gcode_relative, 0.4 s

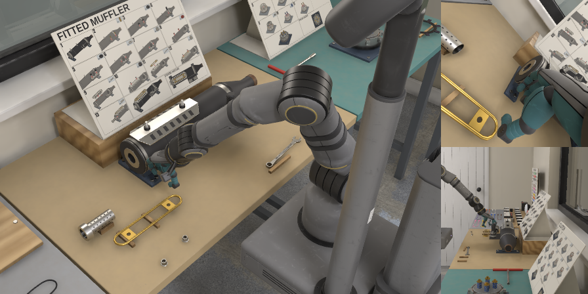R 441 173 891, 0 0 -100, 100 -4 0, 31, tips 12 10 91, 13 69 92, 6 37 62. Base. Camera -306 773 1828, 51 -55 -66, -74 -68 0

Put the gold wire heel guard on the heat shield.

G91 G1 X-19.8 Y59.0 Z-22.7 A0.1 B0.3 C1.4 S31.2
